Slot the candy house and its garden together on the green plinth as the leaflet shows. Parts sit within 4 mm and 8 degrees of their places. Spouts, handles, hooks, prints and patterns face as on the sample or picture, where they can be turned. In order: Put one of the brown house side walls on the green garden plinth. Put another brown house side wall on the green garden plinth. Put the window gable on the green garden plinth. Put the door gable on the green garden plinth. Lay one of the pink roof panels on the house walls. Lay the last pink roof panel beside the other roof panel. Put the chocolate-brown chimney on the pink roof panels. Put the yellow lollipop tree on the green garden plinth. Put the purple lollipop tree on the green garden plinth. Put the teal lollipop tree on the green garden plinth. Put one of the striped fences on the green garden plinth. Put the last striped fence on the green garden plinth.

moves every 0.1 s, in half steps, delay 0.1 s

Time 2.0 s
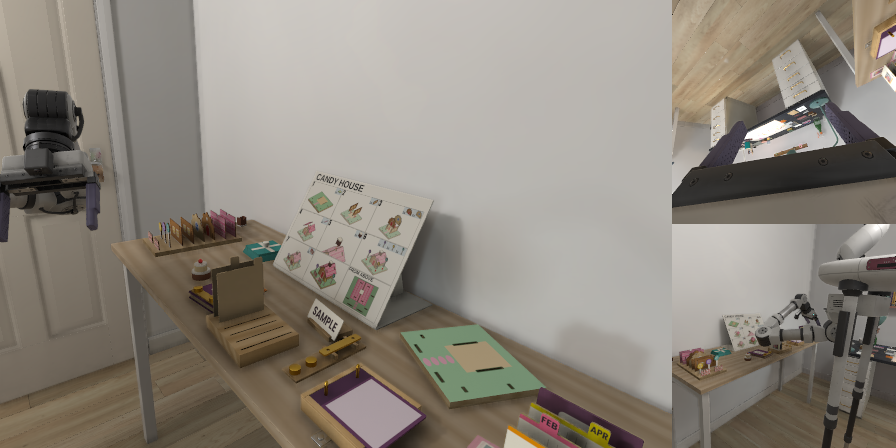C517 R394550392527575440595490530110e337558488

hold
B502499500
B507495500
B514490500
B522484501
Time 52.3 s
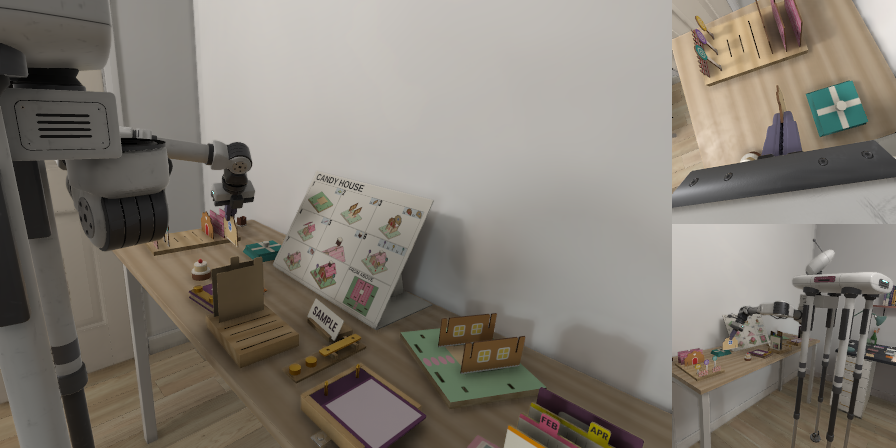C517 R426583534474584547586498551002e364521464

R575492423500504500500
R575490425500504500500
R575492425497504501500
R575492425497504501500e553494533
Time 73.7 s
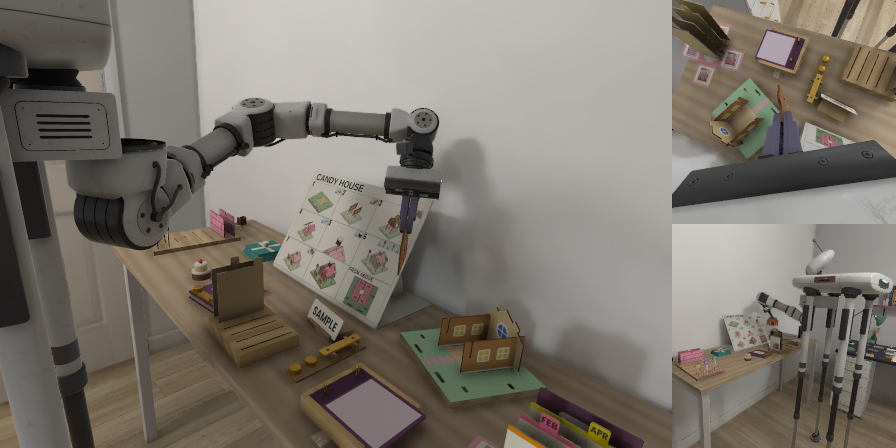C517 R542559436489585449402500521002e460510472

R579526430500464500500
R575532432501462498500
R566540443501462498500
R554548453501466498500
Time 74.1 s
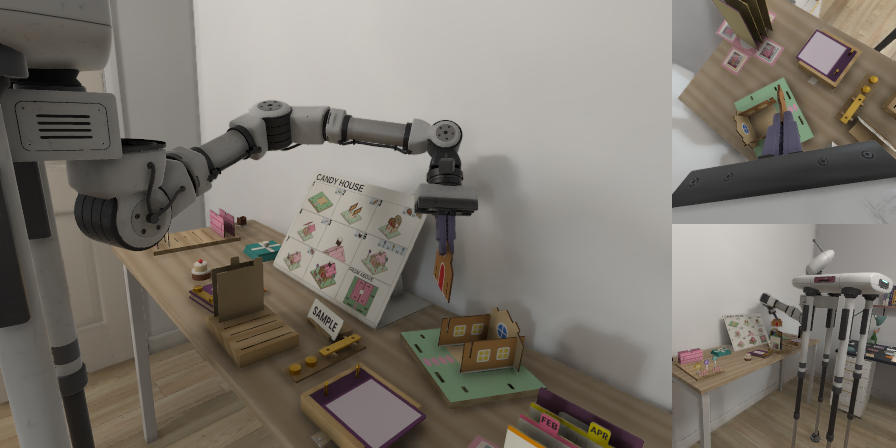C517 R559566422503585447400500494002e469511468

R540554468501470498500
R524554483501474498500
R510544494500484500500
R501532498500494500500
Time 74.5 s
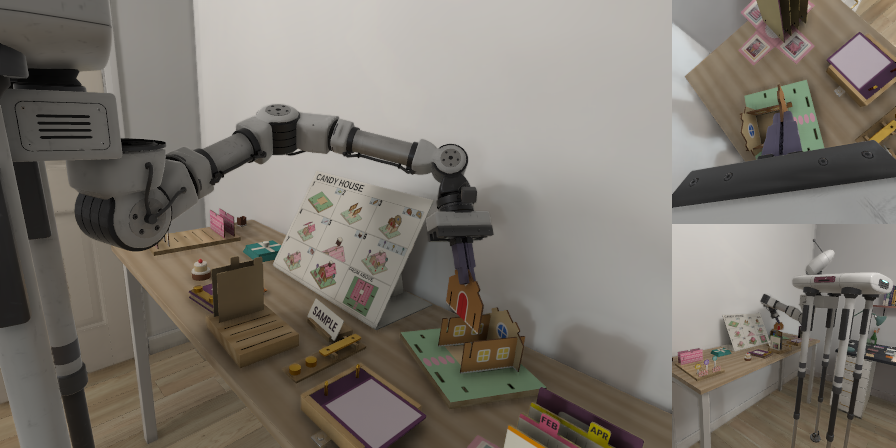C517 R565576417513585449403500476002e471513467

R500520500
R500510500
hold
hold
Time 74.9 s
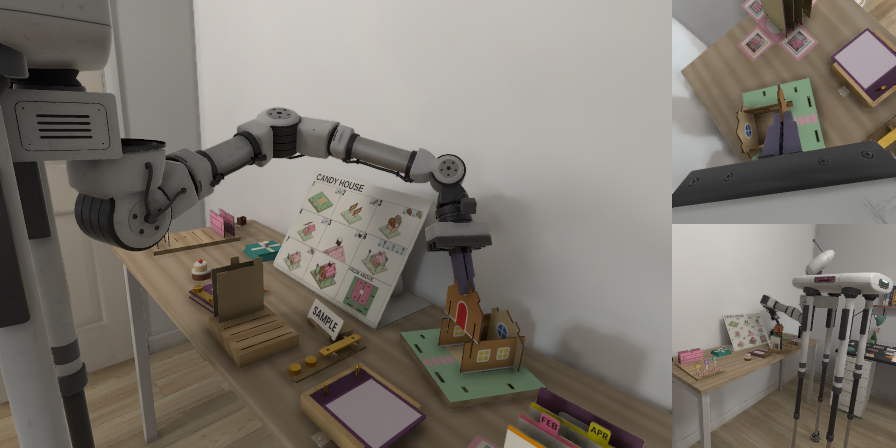C517 R565579417513585449403500475002e471514467

R499500502
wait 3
R500506500
R499510502501500498500
R497514501
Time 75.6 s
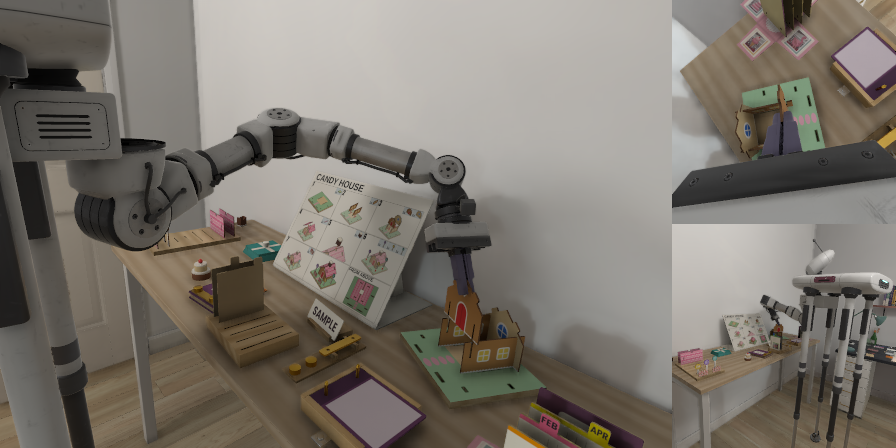C517 R565580417514585449403501475002e471515467

R500518500
R500530500
R502542501
R501542498
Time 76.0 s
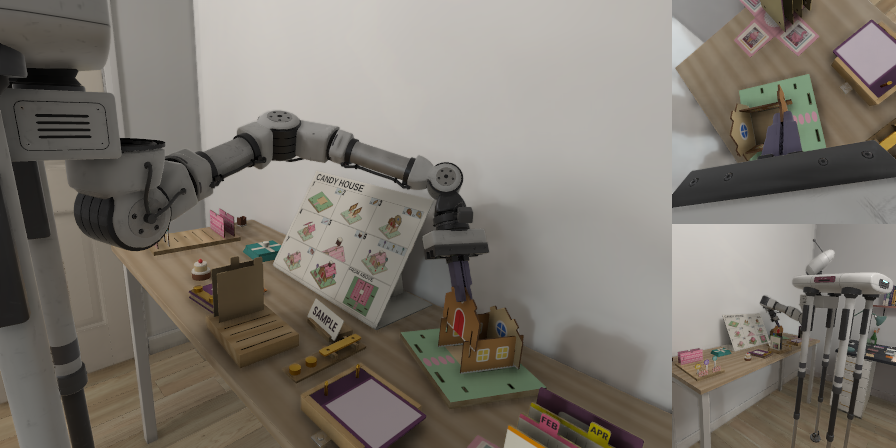C517 R564585417514585449403501475002e471517468

R501536498
R501526498
R503520499
hold
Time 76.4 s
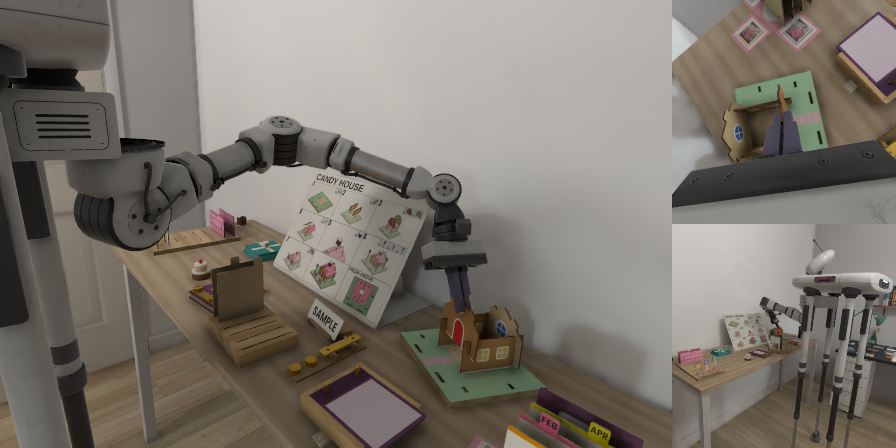C517 R564589417514585449403501475002e472519468

hold
hold
hold
R499516502
R498530504
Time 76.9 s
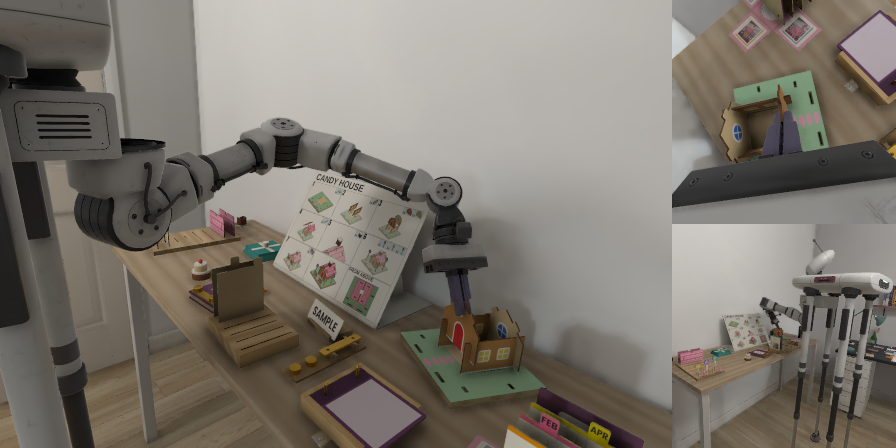C517 R565590417514585449403501475002e472520468

R499536502
R502536501500500500500
R501530498502500501500
R501526498504500502500
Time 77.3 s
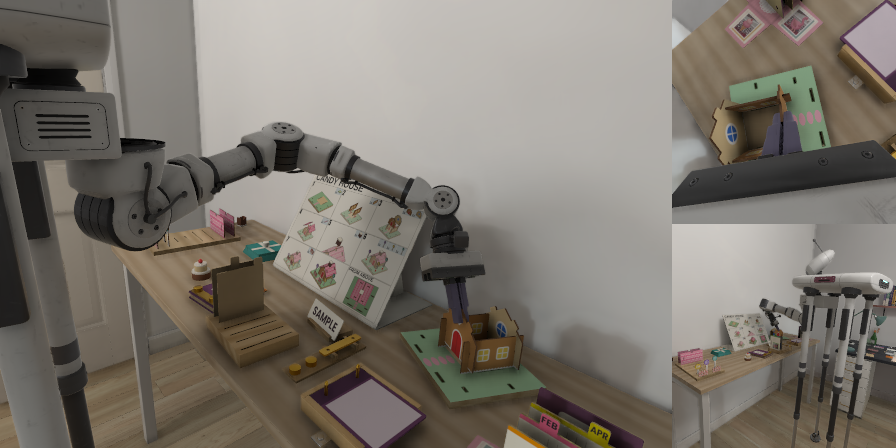C517 R564596417514585449403501475002e473523469

R501524498
R501526498
R500518500502500501500
hold
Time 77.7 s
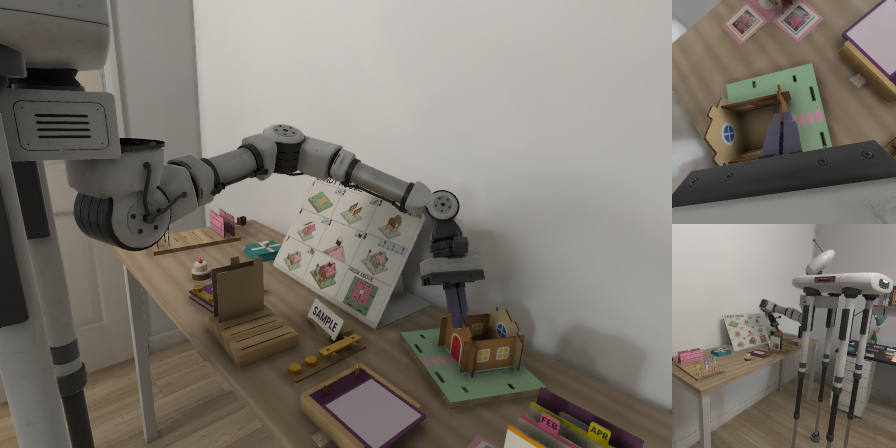C517 R564597417514585449403502476002e473523469

hold
R500510500501498503515
R500504500
hold
R500504500502500501500
hold
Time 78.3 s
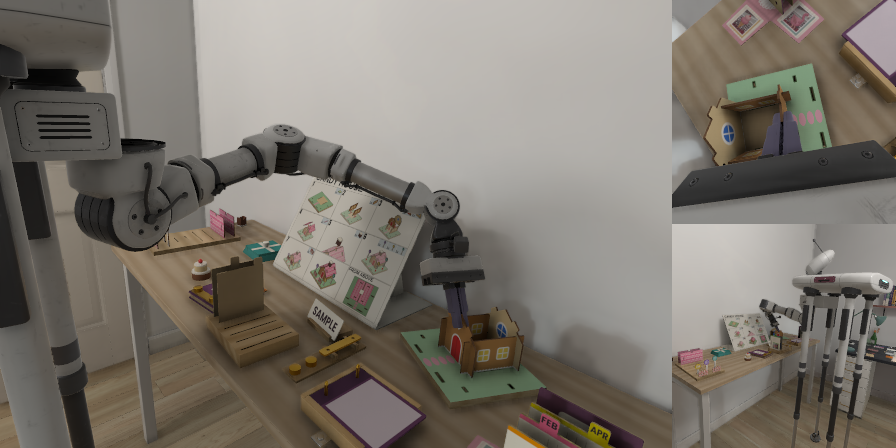C517 R564597417514585449403501475005e473523469

hold
hold
R500498500
hold
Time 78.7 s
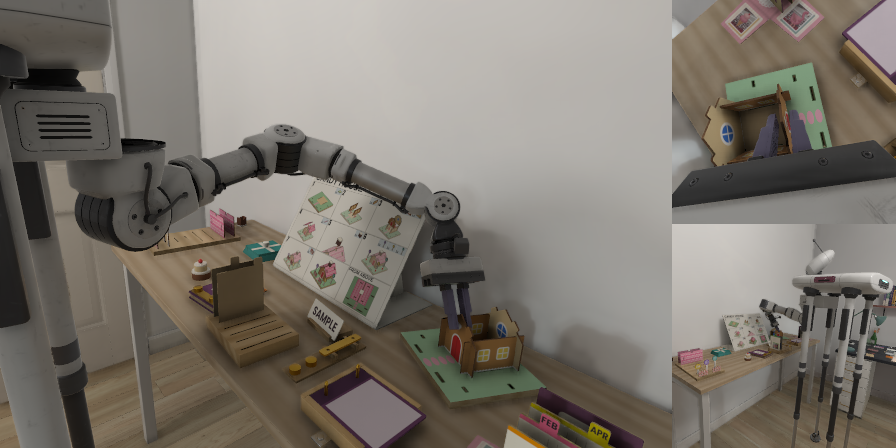C517 R564597417514585450403501475017e473523469

hold
R500476504
R497448512
R485432522509496504500
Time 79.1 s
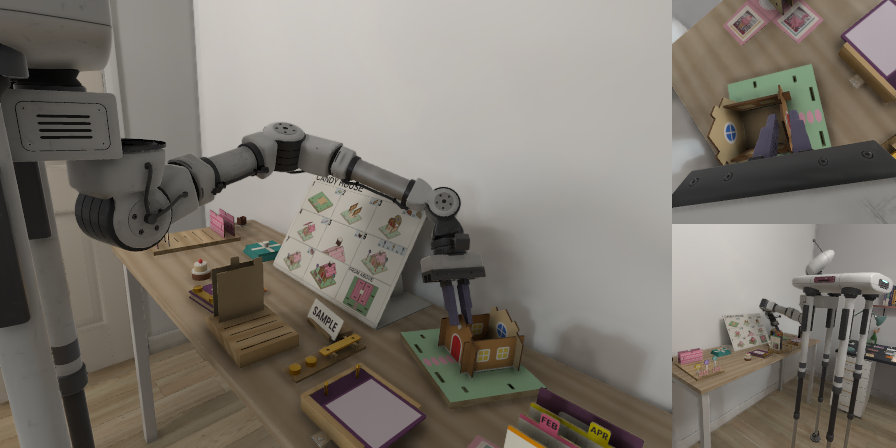C517 R564592418514585450403501475017e472520469

R473428533518494509500
R456438550523492511500e460446505
R439454566525490512500e447476523
R431472578525490512500e441498534
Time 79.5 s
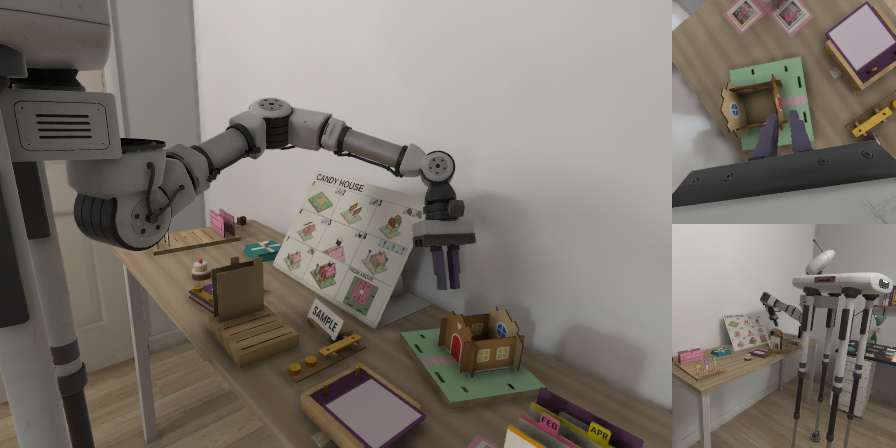C517 R555579428510593465405498469017e463509470

R428480578525492512500e440510535
R428488578523492511500e441516534
R426494579523492511500e440516531
R425496581523492511500e439506524
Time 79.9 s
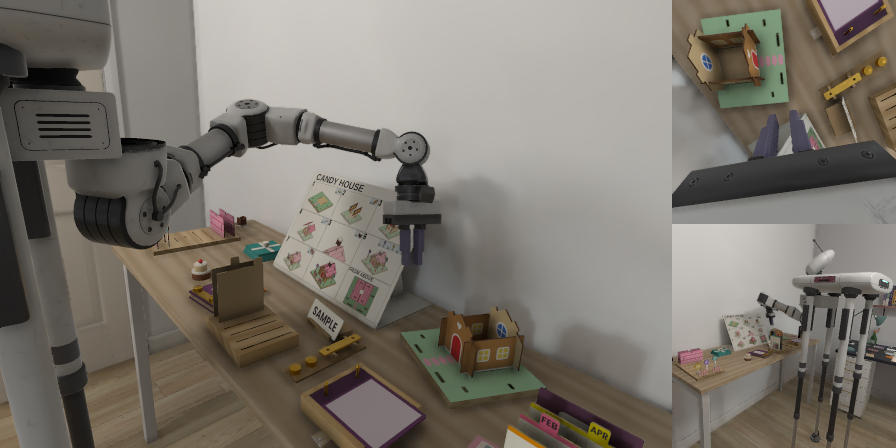C517 R539576445503598482408496462017e450511477

R426500579522494511500e440510522
R426502578520494510500e439512519
R426504578518494509500e438496512
R426504578518494509500e437482505
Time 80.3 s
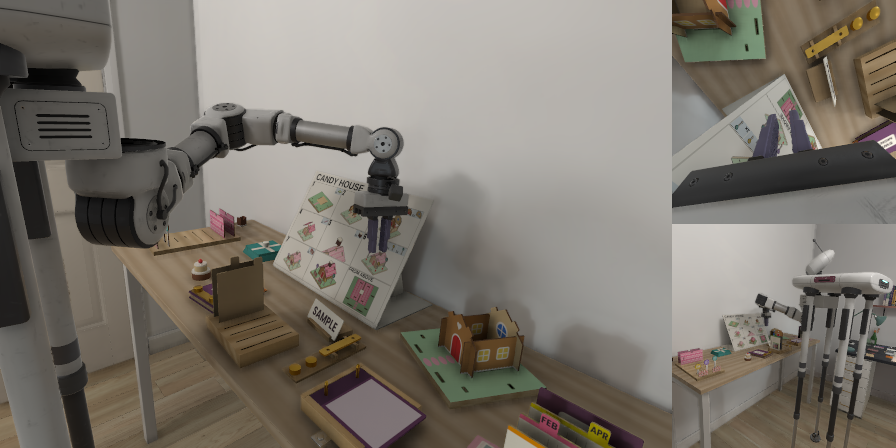C517 R522576462497600497410496457017e436512481

R426506578518494509500e437500509
R426508578516494508500e438520512
R426510578514494507500e437512507
R426510578514496507500e437498501
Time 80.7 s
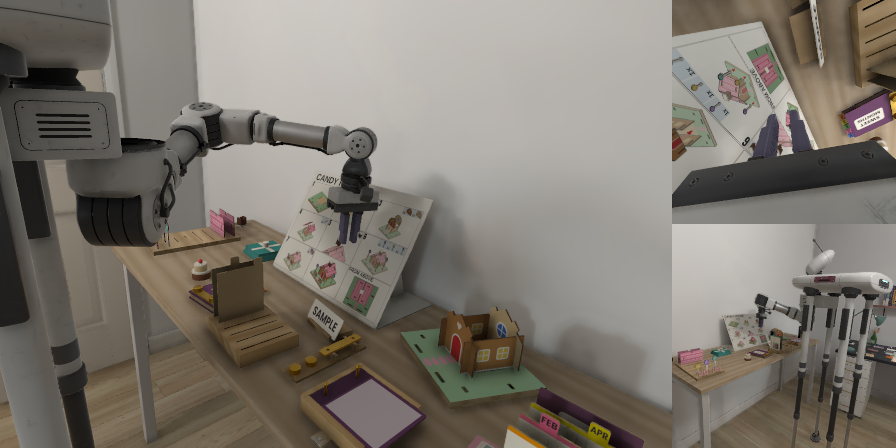C517 R506577479491599509412496452017e422513483

R427510576513496506500
R428512574511496505500
R427514576511496505500
R428514574
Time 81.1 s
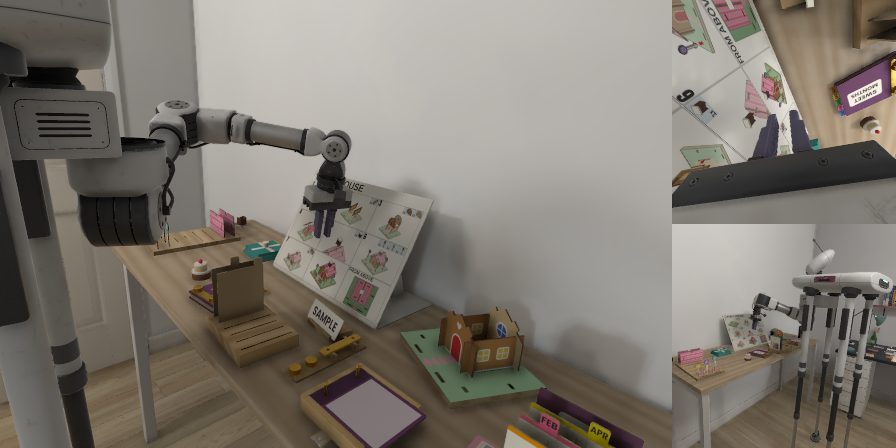C517 R490580495487598517414497449017e409512482

R429516572
R429518572
R432518571
R437518565
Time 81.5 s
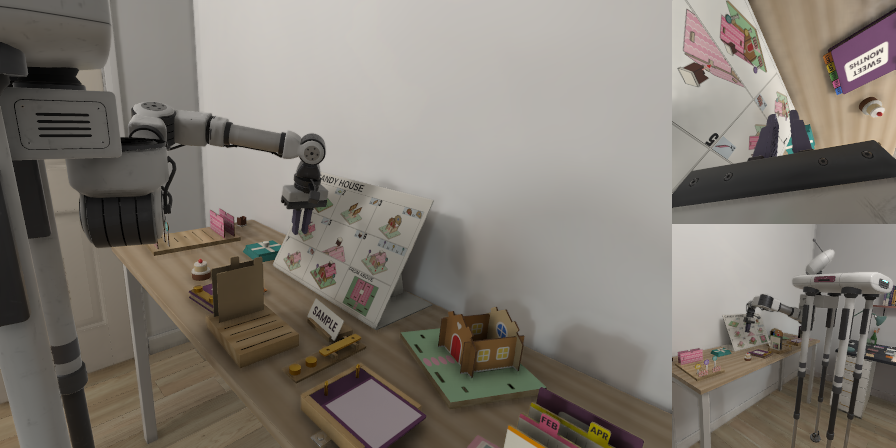C517 R474583510486598517414497449017e396515479

R447516554
R469510532502500501500
R489502513
hold
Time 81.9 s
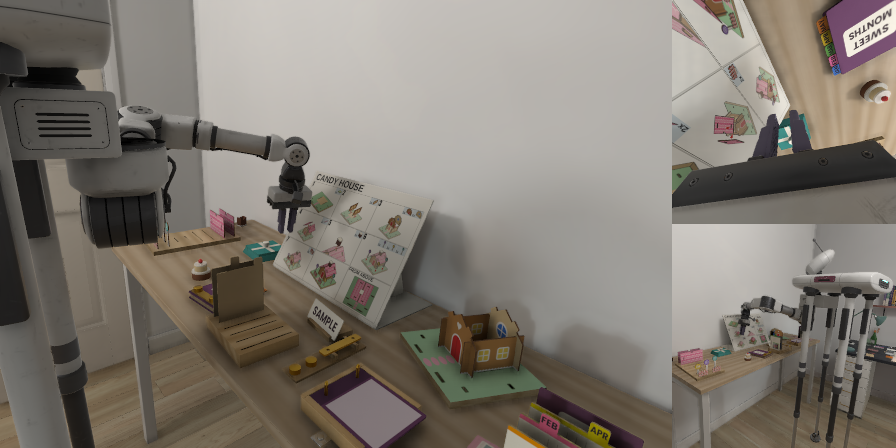C517 R467586518486597518414497449017e391516478

hold
hold
B500504500
B498511500
B496519500
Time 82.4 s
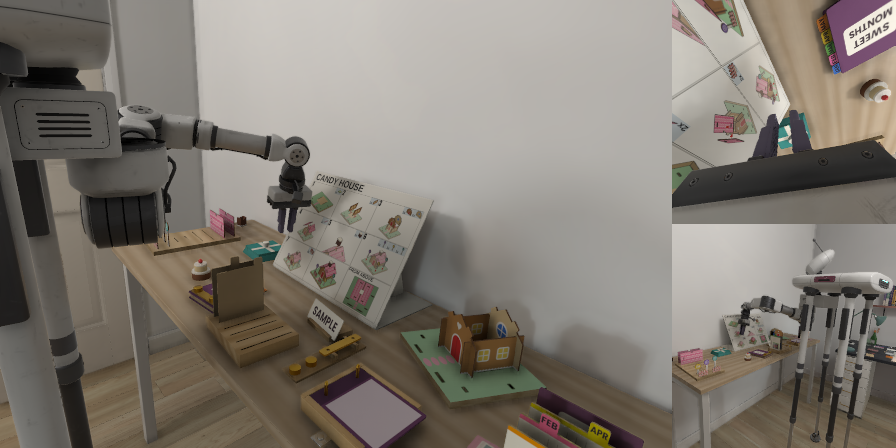C517 R466585518485597518414497449017e390516480

B495526500
B494532500
B493536500
B492538500
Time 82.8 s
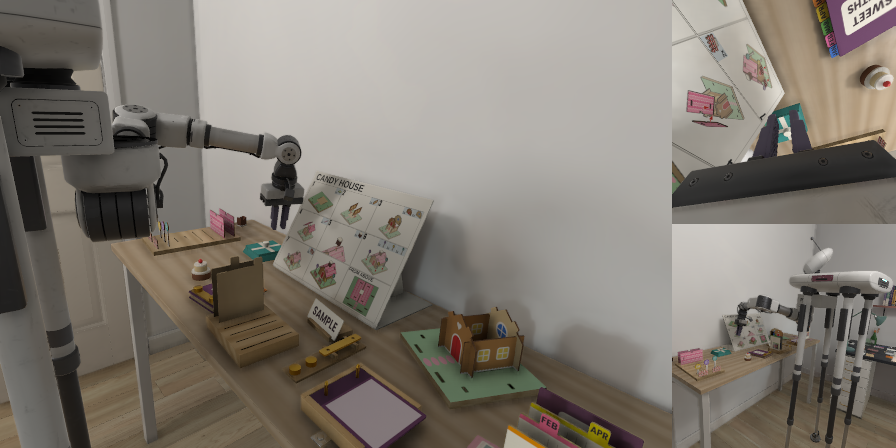C517 R458586527485597518414496449017e381516490

B492538500
B492537500
B493534501
B494529501
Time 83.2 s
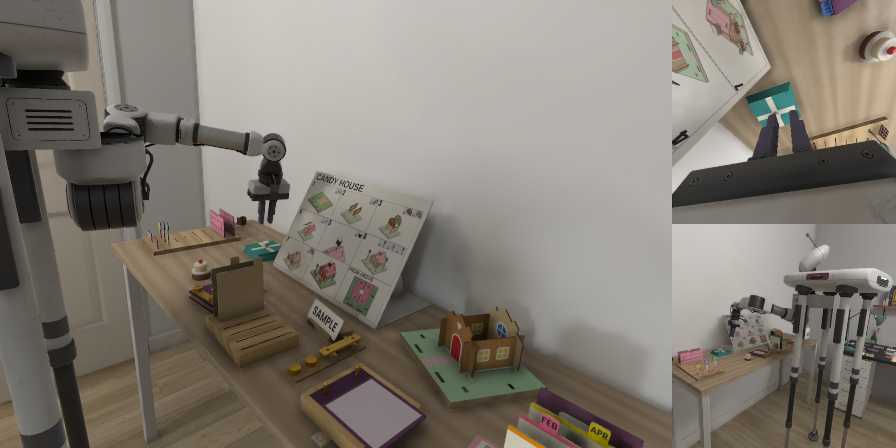C517 R447586540486597518414497449017e370516502

B495523500
B497516500
R501500498 B499508500
hold
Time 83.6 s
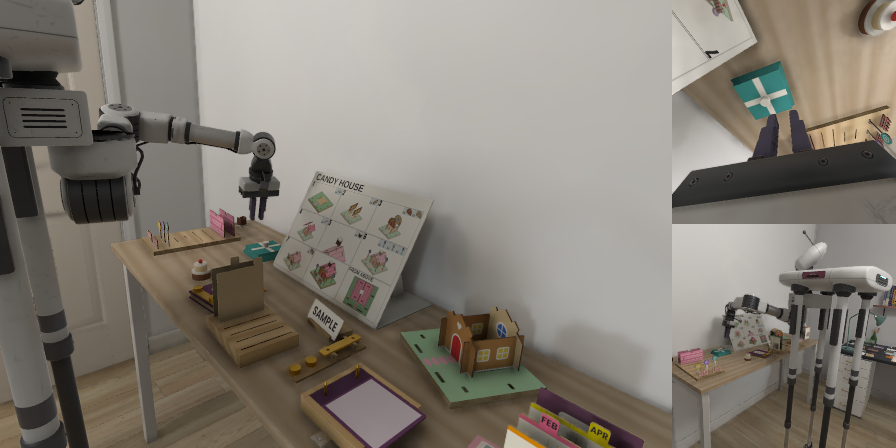C517 R440586547486597518414497449017e365516507

hold
hold
hold
R496500505
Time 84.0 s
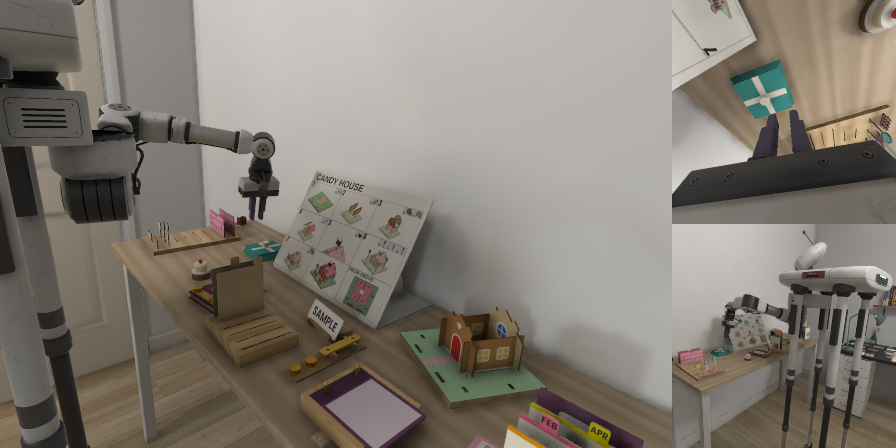C517 R440586547486597518414497449017e365516507

R481500520504500502500
R460502541505498503500
R441502560509496504500
R431502573513496506500
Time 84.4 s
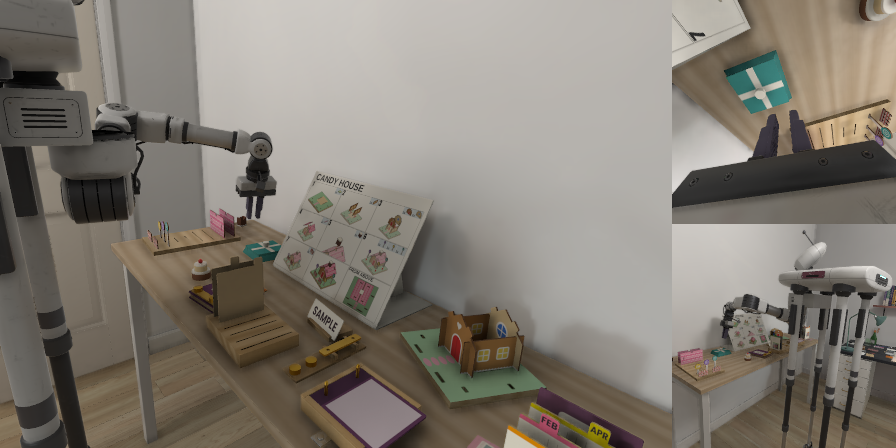C517 R434586553484597520415497448017e361516506

R426500579514496507500
R420502581516494508500
R419504583516494508500
R422506582517494511500
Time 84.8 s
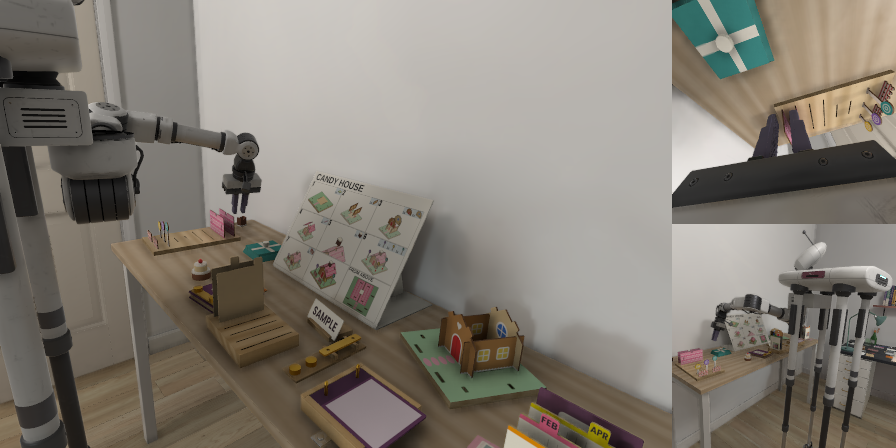C517 R417586570478593530417498445017e357516504

R427510576517494511500
R435514569516494508500
R448520557514496507500
R462526541513496506500
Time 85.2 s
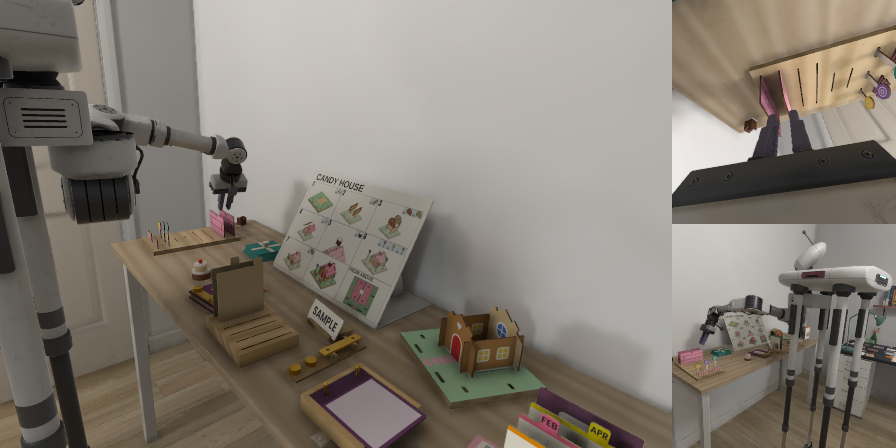C517 R402588585470587539419499441017e355518504

R479526525
R488520514
R495510506
hold
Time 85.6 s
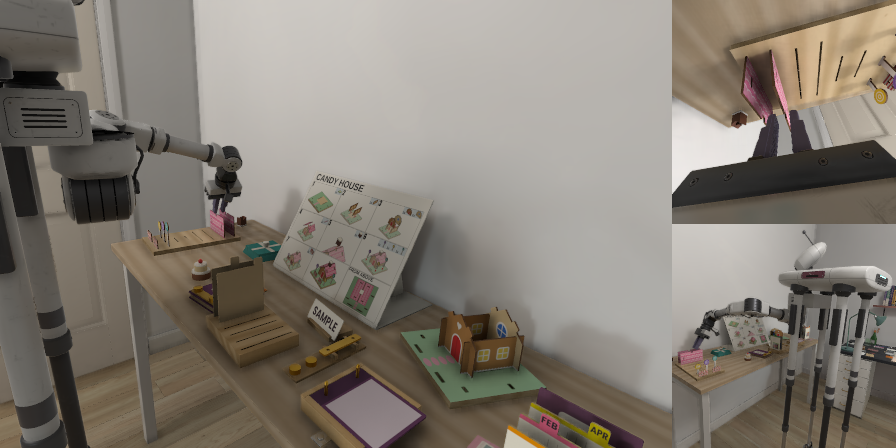C517 R397593591467585542420499440017e355521504

hold
hold
R493520510
R486540520502500501500
R484546523
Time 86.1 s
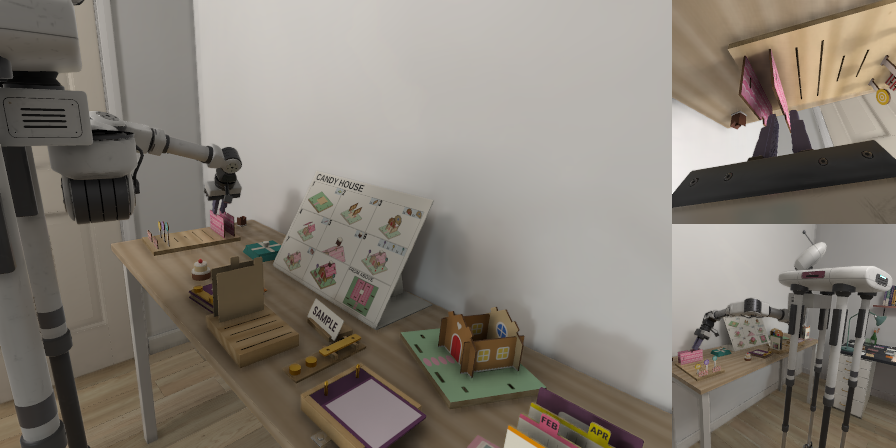C517 R396596592467585542420499440017e356524505

R487536518
R493520510
R498506504
hold
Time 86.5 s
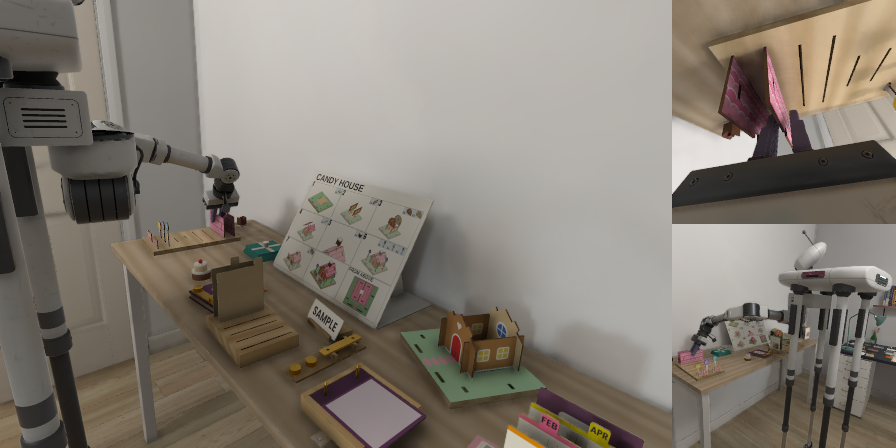C517 R394602595467584543420500440017e356527506

hold
hold
hold
R498500499
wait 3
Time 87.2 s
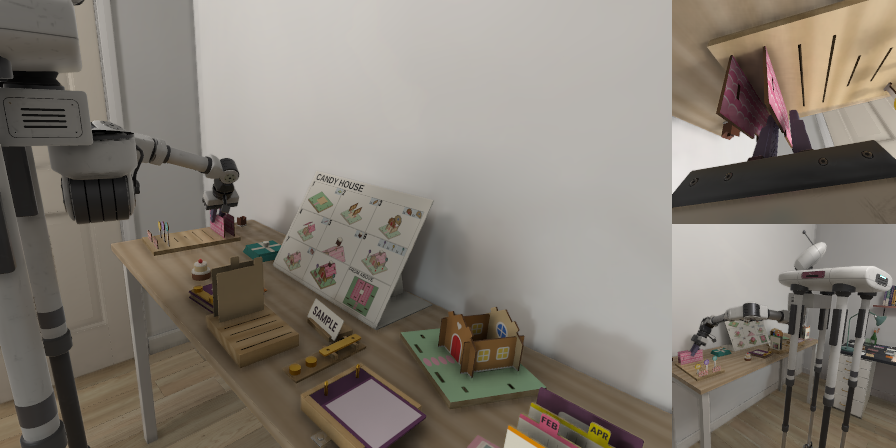C517 R394602595467584543420500440017e356527506

R500500500500500500483
hold
hold
hold
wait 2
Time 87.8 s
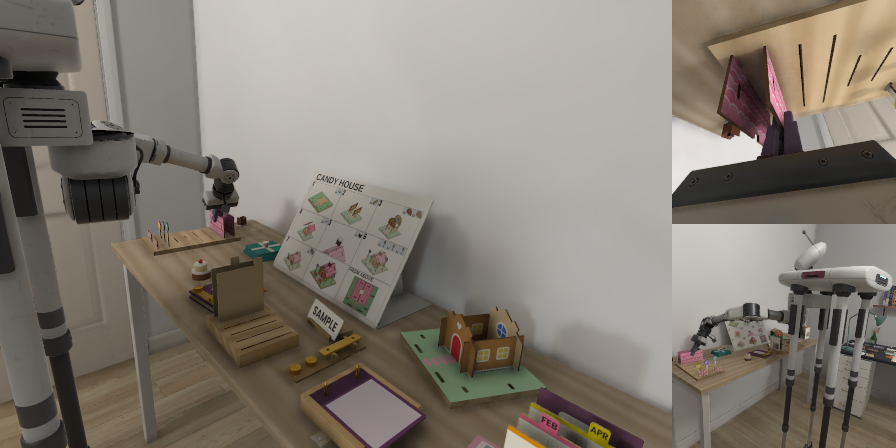C517 R394602595467584543420500440002e356527506

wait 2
R500478500
R501458494
R501454462
R506464429
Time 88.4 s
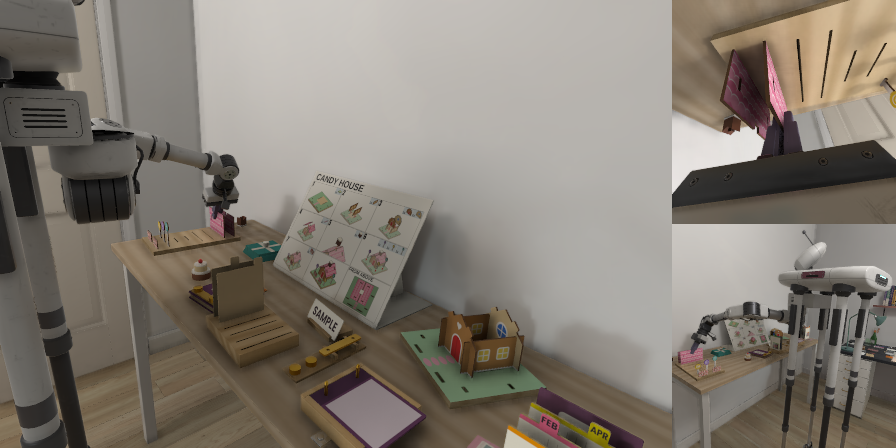C517 R394597594467584543420500440002e354523504

R520472409
R539476406
R553478406498502499500
R560478409497506496500
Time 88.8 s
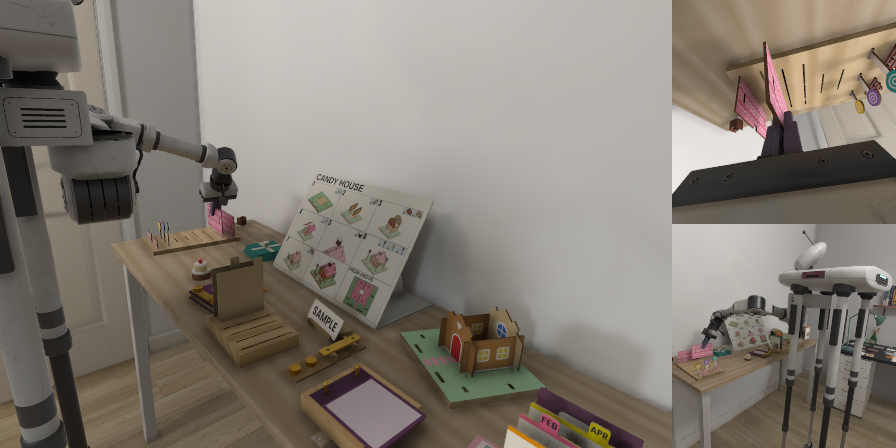C517 R400591575467584543420500440002e349515499

R564480411497514492500e490486488
R568482411495520488500e478516491
R572484413494522486500e478528496
R573484415494524484500e487514496
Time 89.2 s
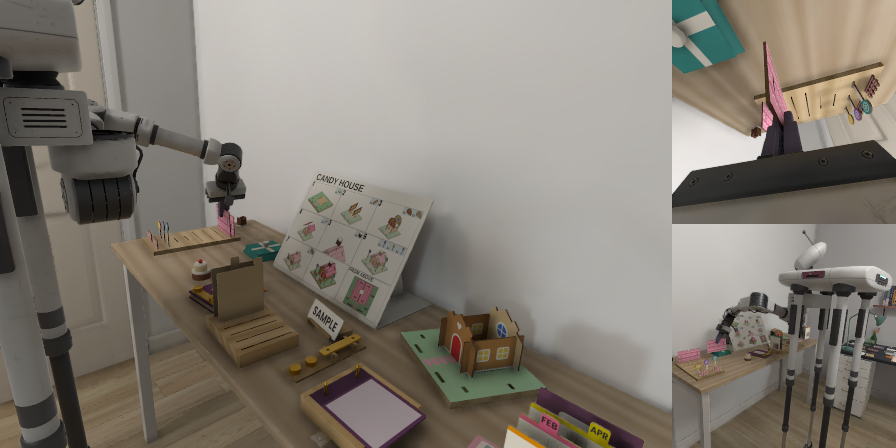C517 R414587556478587544414504450002e346516497

R575484414494526484500
R577484415494528484500
R579486416493530483500
R579486416493530483500
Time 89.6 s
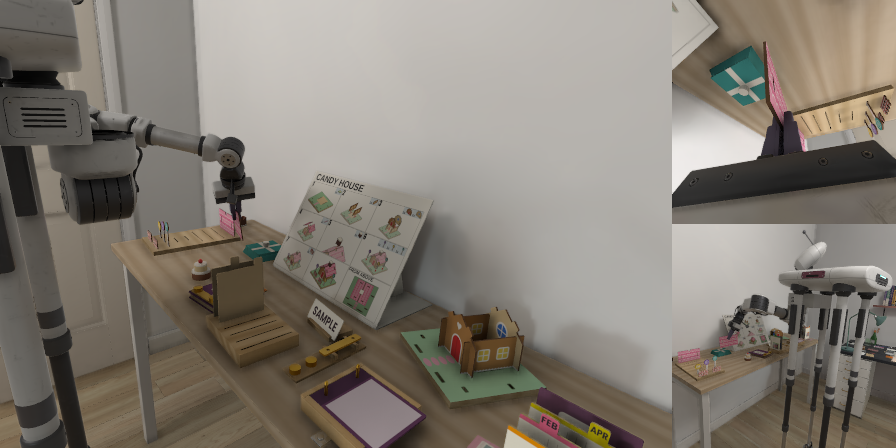C517 R430584538497590544406513467002e345516497

R579486416493530483500
R579486416493530483500
R581486417494530481500
R581488417494530481500
